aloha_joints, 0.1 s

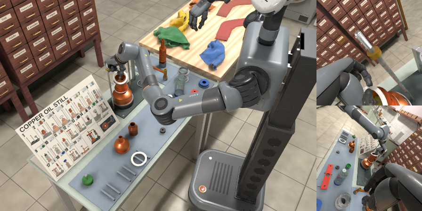R joints 51 145 -44 144 156 -42 -43, 365 -296 1119, 0 0 -100, 67 74 0, 9, tips 17 34 123, 25 60 124, 6 59 125, -13 40 67. L joints 61 33 -58 85 43 -67 46, 690 19 981, 0 0 -100, -96 29 0, 0, tips 16 -34 109, 24 -52 109, 6 -44 65, -13 -42 58. Torso joints 686. Base. Camera 141 992 1956, 22 -63 -74, -95 -32 0
[1.073, 0.581, -1.019, 1.489, 0.749, -1.161, 0.803, 0.00, 0.016, -0.034, 0.109, 0.024, -0.052, 0.109, 0.006, -0.044, 0.065, -0.013, -0.042, 0.058, 0.889, 2.529, -0.772, 2.507, 2.719, -0.738, -0.756, 0.10, 0.017, 0.034, 0.123, 0.025, 0.060, 0.124, 0.006, 0.059, 0.125, -0.013, 0.040, 0.067, 0.686, 0.000, 0.000, 0.000]

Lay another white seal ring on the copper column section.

[1.072, 0.557, -1.030, 1.452, 0.737, -1.140, 0.801, 0.00, 0.018, -0.040, 0.106, 0.024, -0.047, 0.107, 0.006, -0.044, 0.065, -0.013, -0.041, 0.059, 0.889, 2.529, -0.772, 2.508, 2.720, -0.738, -0.756, 0.10, 0.017, 0.033, 0.123, 0.025, 0.060, 0.125, 0.006, 0.059, 0.125, -0.013, 0.040, 0.066, 0.686, 0.000, 0.000, 0.000]
